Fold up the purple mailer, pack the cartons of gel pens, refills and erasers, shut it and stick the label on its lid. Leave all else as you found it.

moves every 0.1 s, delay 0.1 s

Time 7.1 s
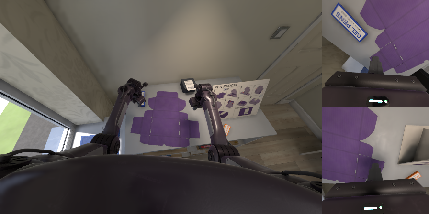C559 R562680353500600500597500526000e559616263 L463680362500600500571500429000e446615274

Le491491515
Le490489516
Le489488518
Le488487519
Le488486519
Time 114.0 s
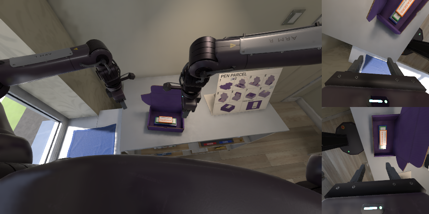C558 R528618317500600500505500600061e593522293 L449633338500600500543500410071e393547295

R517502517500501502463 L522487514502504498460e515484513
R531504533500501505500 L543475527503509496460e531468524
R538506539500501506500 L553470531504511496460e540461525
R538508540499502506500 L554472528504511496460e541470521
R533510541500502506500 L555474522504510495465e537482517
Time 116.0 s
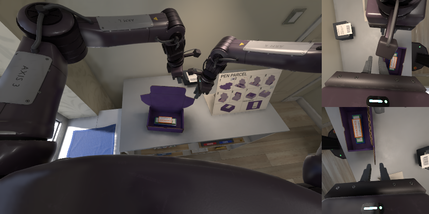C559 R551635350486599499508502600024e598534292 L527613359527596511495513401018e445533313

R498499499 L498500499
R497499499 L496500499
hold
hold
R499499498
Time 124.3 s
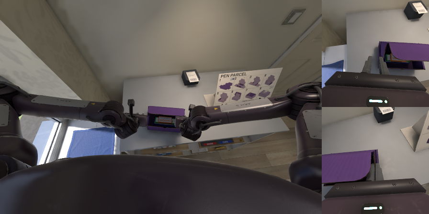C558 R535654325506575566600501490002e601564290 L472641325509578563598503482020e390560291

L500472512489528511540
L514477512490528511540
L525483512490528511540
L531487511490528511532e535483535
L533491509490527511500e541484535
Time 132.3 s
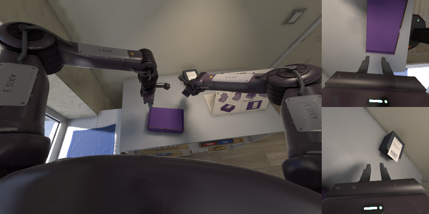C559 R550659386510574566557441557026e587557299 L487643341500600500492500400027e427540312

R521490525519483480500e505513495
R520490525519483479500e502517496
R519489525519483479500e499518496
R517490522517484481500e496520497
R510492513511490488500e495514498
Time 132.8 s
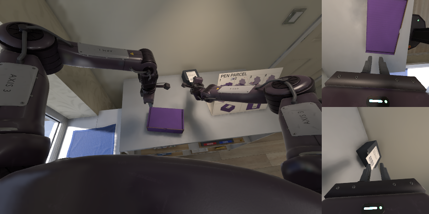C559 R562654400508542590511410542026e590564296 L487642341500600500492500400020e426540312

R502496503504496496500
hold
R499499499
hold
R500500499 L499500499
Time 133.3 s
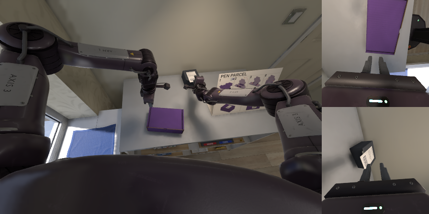C559 R563653403505536593502407536026e590567295 L487643341500600500492500400020e426540312

R500504499e497508501 L500505499e503505501
R499512498e497516501 L500512499e503513501
R499519498e497523500 L499519499e503520501
R500522499e495526500 L499523499e503523501
R500520499e495524501 L499521499e503522501
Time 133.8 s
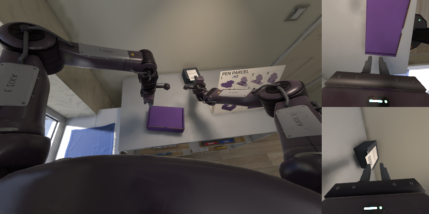C559 R563654403505536593502407536026e589567295 L487644341500600500492500400020e427539312

R499518499e496521501 L500518499e502520501
R499515499e498520501 L500516498e502519500
R499511498e501516501 L499511498e501516500
L499504499
hold
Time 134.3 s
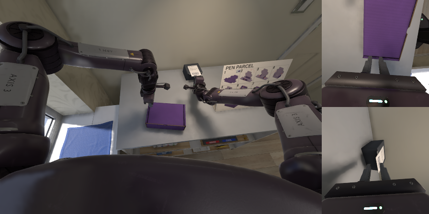C559 R563653402505536593502407536026e589567295 L487642341500600500492500400020e426539312

hold
hold
hold
R501500511
R501501522e485521500
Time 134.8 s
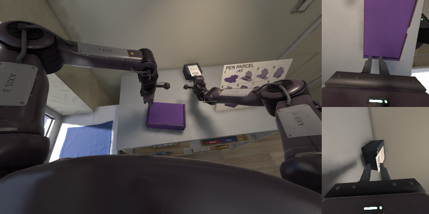C559 R563653403505536593502407536026e590567296 L487642341500600500492500400020e426540312

R500501526501500500500e480526499
R502502522501500500474e477524500
R500500512e483515500
R500499502
hold
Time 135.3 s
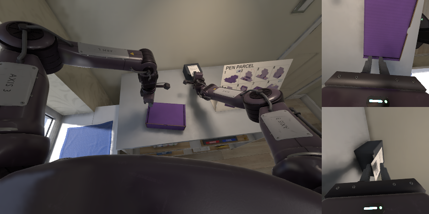C559 R564654414505535593502406535026e582577295 L487643341500600500492500400020e427540312

hold
hold
hold
R500499495
R500493493
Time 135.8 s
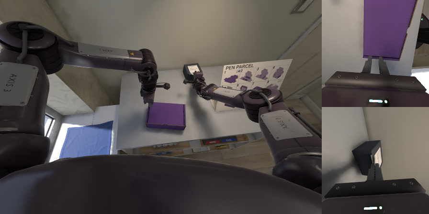C559 R564653415505534594502406534000e582577296 L487643341500600500492500400020e427540313

R501483488
R502476487
R501483491
hold
R499499499
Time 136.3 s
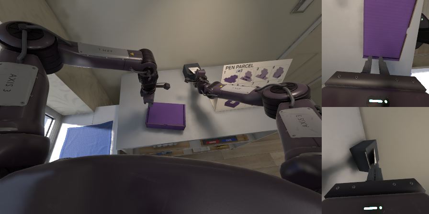C559 R565646410505535593502406535000e591569295 L487643341500600500492500400020e426540313

hold
R496497497
R481488488500501500500
R464481477500503500500
R455483468500504500500e499490503
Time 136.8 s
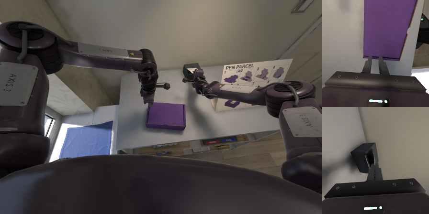C559 R559643407506535593503407535000e592567294 L487643341500600500492500400020e426540312

R454487462500504500500e496494504
R458492456500504500500e496499502
R463494452500504500500
R466496448500503500500
R468496447500503500500
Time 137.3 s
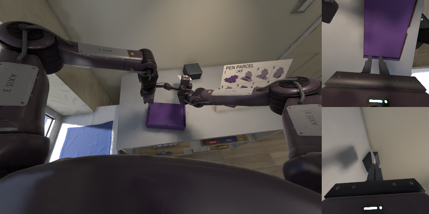C559 R536637384513536592505407536000e592564295 L487643341500600500492500400020e427540312

R470497446500504499500
R470497446501505500500
R470497446501504500500
R471498446500504500500
R472500445500504500500
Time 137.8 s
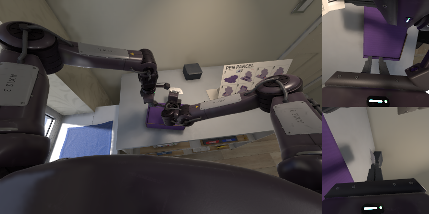C559 R520635354519536591507407535000e585566298 L487643341500600500492500400020e427540312

R472503445500504500500
R474507447500504500500
R477510452500504500500
R486508469
R495503488
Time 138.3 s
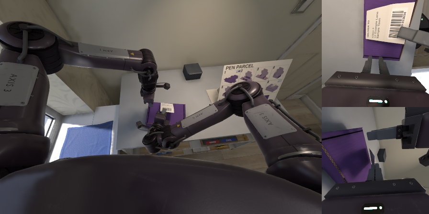C559 R505639327526536590510407535000e568574301 L487643341500600500492500400020e427540313

hold
hold
R501500499
hold
hold
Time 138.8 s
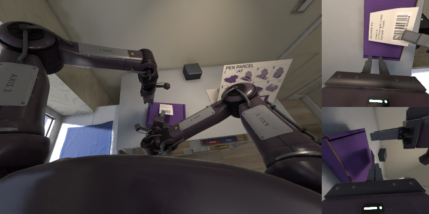C559 R505639326526536590510407534000e565576300 L487643341500600500492500400020e427540313

hold
R500508499500501500500
R500516499500502500500 L503500499
R500518496 L519501497
R500518493 L536502495
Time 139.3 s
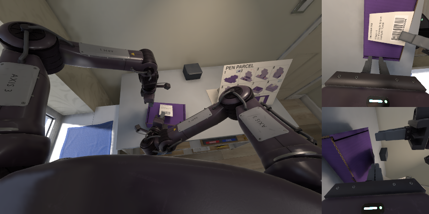C559 R505644325528536589511407534000e564578300 L489643341500600500492500400020e428540313

R501518493500500500500 L543504495500501501500
R502516495 L542508495
R501509496 L532519496
R499502498 L520529497
L509525498501501499500
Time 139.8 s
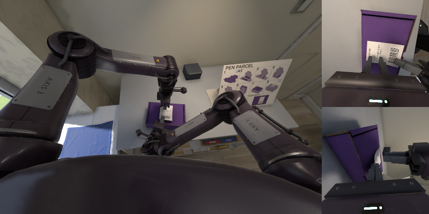C559 R504651323528536589511407534000e560582298 L508650339499600500491499400020e445546315

R499499499500500500512 L502516499
R500499499 L499507499
hold
hold
hold
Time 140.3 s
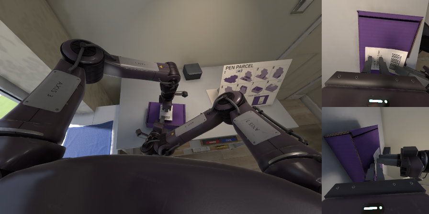C558 R505652324528536589511407534012e560583298 L510655339500600500490500400020e449551316

L499505500500500500500
R500499499
R498499493
R496499486
R495498483
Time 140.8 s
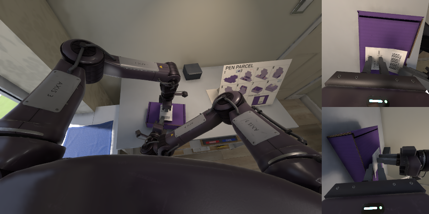C558 R504651321528536589511407534012e560583298 L510655339500600501490501400019e449551316

R500497482e500505498
R522493480496500500500e525500499 Le504500500
R547488481493500500540e550489500 L499503499
R559487490492500501540e562479498 L499494494
R561488500492500501540e567474491 L499486488
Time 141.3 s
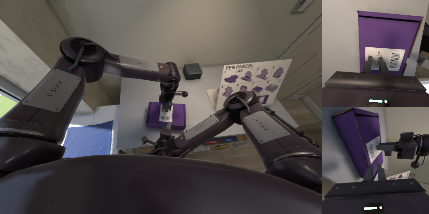C558 R516647311527542586511409541012e569582298 L510655339500600501490501400020e450550316

R561488507492501501540e572470481 L497486479
R560489511492501501540e572466471 L496494471
R559489513492500500531e567464462 L497504471
R555490512492500500500e557468458 L497511476
R534494507e531482471 L498513487
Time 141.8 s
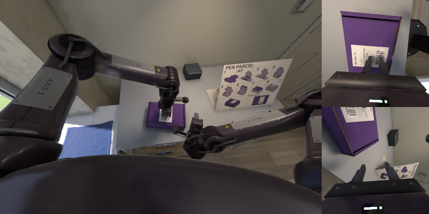C558 R550641316526556579512417555060e607564285 L509652327500600501490501400020e445547316

R511498502e508495490 L499511496
R500500500e500501499 L498506500
Re500502499
hold
hold
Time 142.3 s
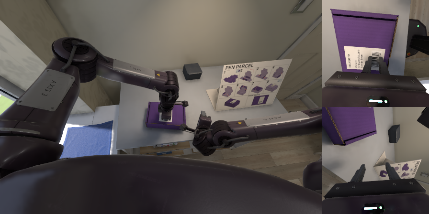C558 R556640318526558577513419557060e615559278 L509655325500600501490501400020e445550316

hold
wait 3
R499500501
hold
hold
hold
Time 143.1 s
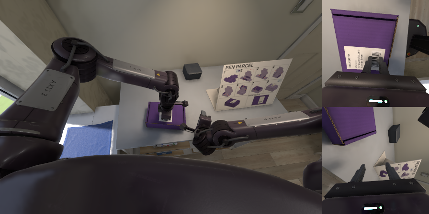C558 R555640318527558577513419557060e614559278 L509655325500600501490501400019e445550316

L493483500
L486464500500500500540
L472464500500500500500
L457476500
L449485500e455486490
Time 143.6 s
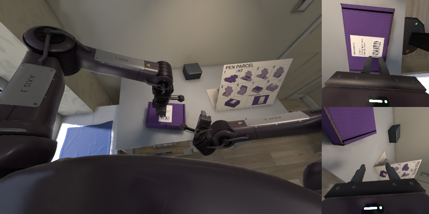C559 R555640318526558577513419557060e614559278 L499643325500600501490501400022e436543315

L448489501e454486486
Re500501499 L448491501
L449491501
L450491501
L454492500
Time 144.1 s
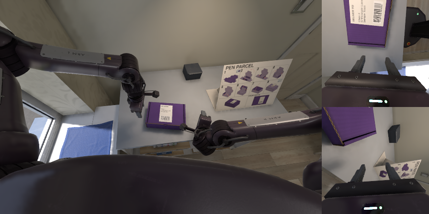C559 R556641318527558577513419557060e615559278 L471637326500600500490500400059e410537306

L471494500
L489498500
L498500499
hold
hold
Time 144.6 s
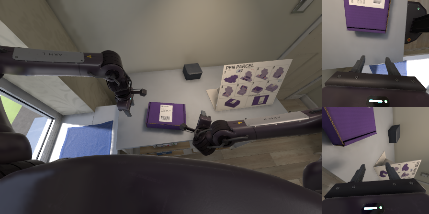C559 R556641318527558577513419557060e615559278 L461636327500600500490500400059e399536299

hold
R499499499
hold
hold
hold
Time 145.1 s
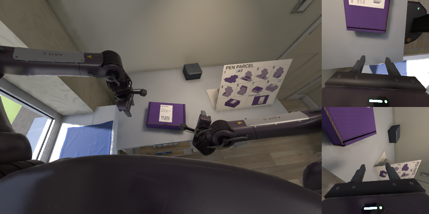C559 R556641318527558577513419557060e615559278 L461636327500600500490500400059e400536299

hold
hold
hold
hold
hold
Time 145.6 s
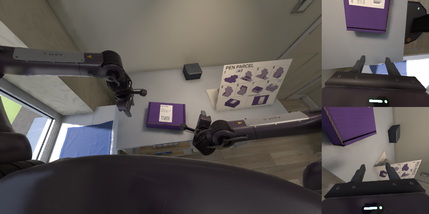C559 R556641318527558577513419557060e615559278 L461636326500600500490500400059e400536299

done
